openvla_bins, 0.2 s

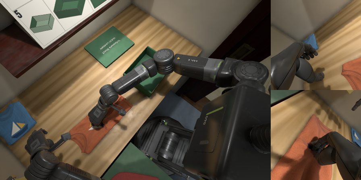R -190 171 826, -7 36 93, -65 69 -31, 0, tips 15 49 120, 22 57 124, 5 58 123, -13 56 122, -28 58 110. L -380 219 658, -12 30 95, 76 64 -11, 57, tips 15 -11 125, 21 -83 126, 4 -83 125, -13 -84 122, -27 -85 110. Base. Camera 857, 6 -35 -93

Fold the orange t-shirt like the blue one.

128 128 127 128 128 128 0 128 128 128 128 128 128 128 127 128 128 128 128 128 128 128 128 128 128 128 128 128 152 128 128 128 128 128 128 128 128 128 128 128 128 128 128 128 128 128 128
